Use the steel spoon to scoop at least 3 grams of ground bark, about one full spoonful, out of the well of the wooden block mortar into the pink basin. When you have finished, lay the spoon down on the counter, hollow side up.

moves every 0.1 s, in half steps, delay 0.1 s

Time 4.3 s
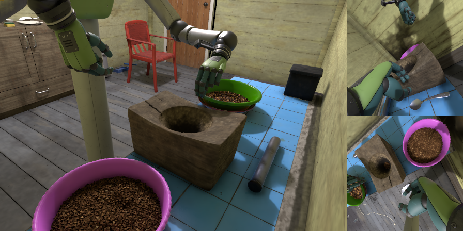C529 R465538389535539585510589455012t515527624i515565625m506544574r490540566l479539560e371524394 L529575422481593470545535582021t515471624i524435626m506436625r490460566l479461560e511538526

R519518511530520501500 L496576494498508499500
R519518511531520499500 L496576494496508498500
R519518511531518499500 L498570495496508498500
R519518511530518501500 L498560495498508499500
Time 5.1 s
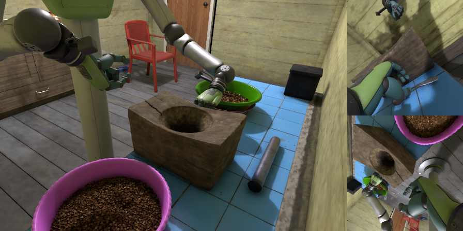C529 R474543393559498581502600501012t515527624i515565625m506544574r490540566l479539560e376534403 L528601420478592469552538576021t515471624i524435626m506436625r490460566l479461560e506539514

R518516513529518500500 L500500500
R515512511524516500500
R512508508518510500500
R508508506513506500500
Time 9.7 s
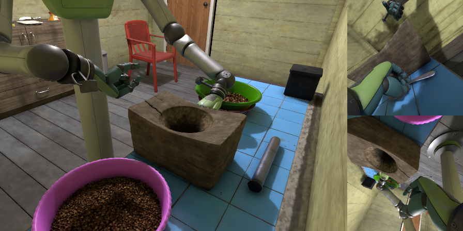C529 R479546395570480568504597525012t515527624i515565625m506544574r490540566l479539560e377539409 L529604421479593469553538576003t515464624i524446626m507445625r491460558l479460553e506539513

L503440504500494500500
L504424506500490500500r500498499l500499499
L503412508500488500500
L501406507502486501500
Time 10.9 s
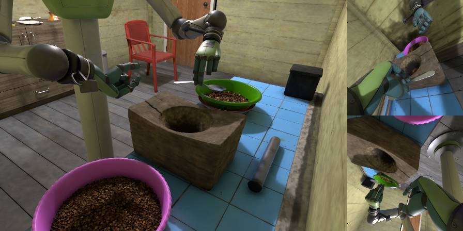C529 R479546395570480568504597525012t515527624i515565625m506544574r490540566l479539560e377539409 L526559423496599486523515596003t515464624i524446626m507445625r490458556l478458551e516534531

L486468507510468498500
L485476508506466501500
L487482509504466500500
L487484509500464500500
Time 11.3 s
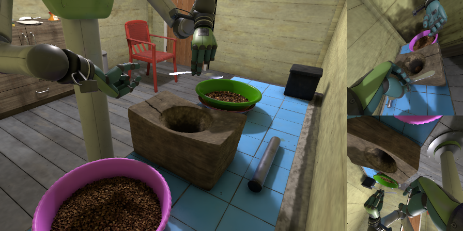C529 R479546396570480568504597525012t515527624i515565625m506544574r490540566l479539560e377539409 L523552425500600492499508600003t515464624i524446626m507445625r490458556l478458551e515535531

L486486511500464500500
R502500501 L486484511500464500500
R507504508 L487484509500464500500
R515508516 L487484509500464500500
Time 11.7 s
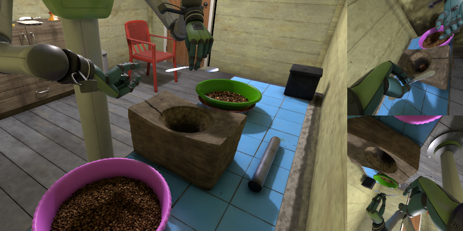C529 R479546396570480568504597525012t515527624i515565625m506544574r490540566l479539560e377539409 L520549427502600492472508596003t515464624i524446626m507445625r490458556l478458551e511539531

R527512528 L487484509500464500500
R536514537 L487484509502466501500
R544512543 L486486511502466501500
R546506544 L487484509500466500500
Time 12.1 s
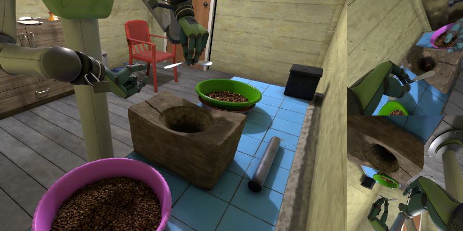C529 R486549402570479568504597525012t515527624i515565625m506544574r490540566l479539560e381541413 L517545430504600493448508585003t515464624i524446626m507445625r490458556l478458551e506542527

R539500538 L489486508500470500500
R530496530 L490490506502476501500
R519494520 L493492506502482501500
R510496511e501496494 L496494503500488500500
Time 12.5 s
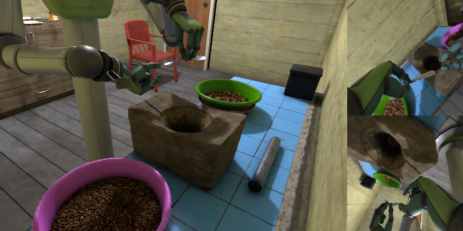C529 R494549410570479568504597525012t515527624i515565625m506544574r490540566l479539560e386541415 L515543431505600494431508572003t515464624i524446626m507445625r490458556l478458551e503543523

R505498504e498494490
hold
hold
R502496505500502500500
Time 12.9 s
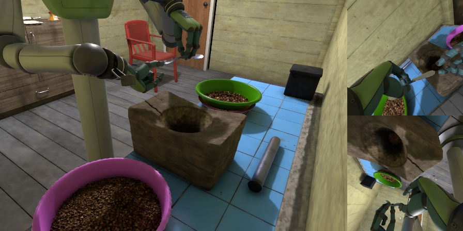C529 R495548411570480568504597525012t515527624i515565625m506544574r490540566l479539560e385541414 L515542432505600494428508569003t515464624i524446626m507445625r490458556l478458551e503544522

R501492512500506500500
R504488520500508500500
R508488526500506500500
R517490526498504499500
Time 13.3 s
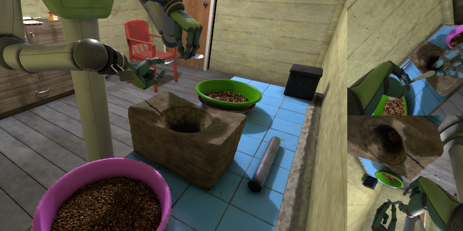C529 R496546415573480565505597525012t515527624i515565625m506544574r490540566l479539560e383543416 L515542432505600494428508569003t515464624i524446626m507445625r490458556l478458551e503544522

R520492523e506496496
R516494517e503490488
R512498508e501492487
R506498505
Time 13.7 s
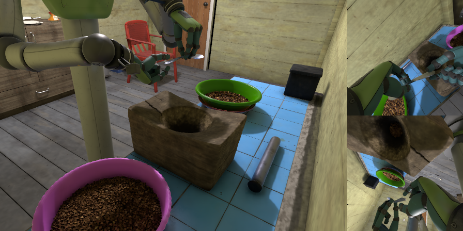C529 R499545419574480565506597524012t515527624i515565625m506544574r490540566l479539560e384541415 L515542432505600494428508569003t515464624i524446626m507445625r490458556l478458551e503544522

hold
hold
Rt500503500i500498500 Lt503488496i499506498r500499500
Rt500505500i500495500
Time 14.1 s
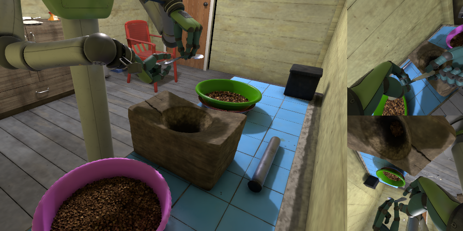C529 R500545419574480565506597524012t515528624i515565625m506544574r490540566l479539560e384541415 L515542432505600494428508569003t515464624i524446626m507445625r490457556l478458551e503544522

Rt500505500
Rt500505500i500495500
Rt500504500i500495500
Rt500504500i501495500
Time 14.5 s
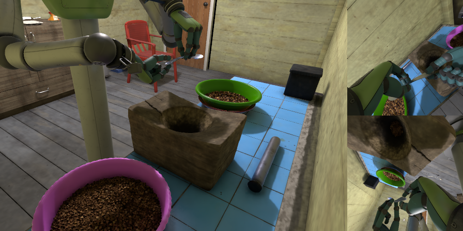C529 R500545419574480565505597524002t515534624i516559626m506544574r490540566l479539560e384541415 L515542432505600494428508569003t516464624i524445626m507445625r490457556l478458551e503544522

Rt500504500i501495500
Rt500504500i501495500
Rt500504500i500495500
Rt500505500
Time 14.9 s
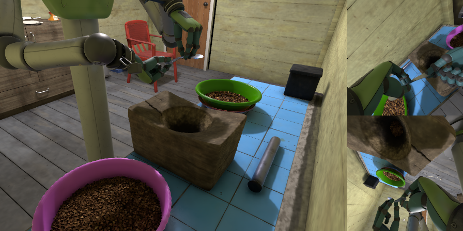C529 R500545419574480565505597524000t515538625i516554626m506544574r490540566l479539560e384541415 L515542432505600494428508569003t516464624i524445626m507445625r490457556l478458551e503544522

Rt501504498i501495498
Rt502513495i503486494m500500498r500500498l500500498
Rt502522490i504477489m500500497r500500497l501500497
Rt502525489i504476488m500500497
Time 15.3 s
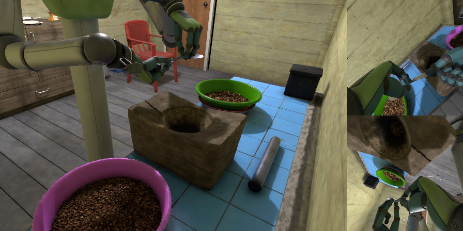C529 R500545419574480565505597524000t515540624i518552625m506544572r490540565l479539558e384541415 L515542432505600494428508569003t516464624i524445626m507446625r490457556l478458551e503544522

Rm500500497r500500497l501501497
Rm500500497r500500497
Rt503523489m500500497l500500498
Rm500500497r500500497l500500498
